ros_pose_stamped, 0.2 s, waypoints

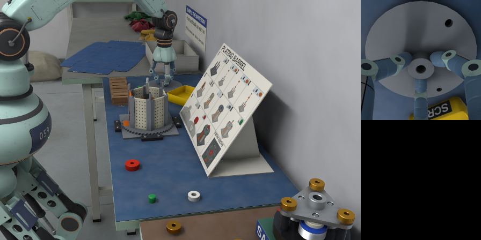R 385 423 25, 0 1 -100, 99 -14 0, 28, tips 0 -21 147, 19 11 147, -20 12 147. Base. Camera 585 -1061 556, -8 90 -43, 99 10 3
pose: {position: {x: 0.3848, y: 0.4229, z: 0.0249}, orientation: {x: -0.755, y: -0.656, z: -0.003, w: 0.002}}
gripper: {position: 0.0282}
thumb: {thumb_x: 0.0000, thumb_y: -0.0214, thumb_z: 0.1467}
index: {index_x: 0.0189, index_y: 0.0110, index_z: 0.1468}
middle: {middle_x: -0.0199, middle_y: 0.0116, middle_z: 0.1468}
base: {forward: 0.0000, left: 0.0000, turn_left: 0.000}

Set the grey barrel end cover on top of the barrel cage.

pose: {position: {x: 0.3848, y: 0.4229, z: 0.0309}, orientation: {x: -0.755, y: -0.656, z: -0.003, w: 0.002}}
gripper: {position: 0.0132}
thumb: {thumb_x: 0.0000, thumb_y: -0.0052, thumb_z: 0.1390}
index: {index_x: 0.0008, index_y: 0.0006, index_z: 0.1356}
middle: {middle_x: 0.0002, middle_y: -0.0001, middle_z: 0.1355}
base: {forward: 0.0001, left: -0.0002, turn_left: 0.000}
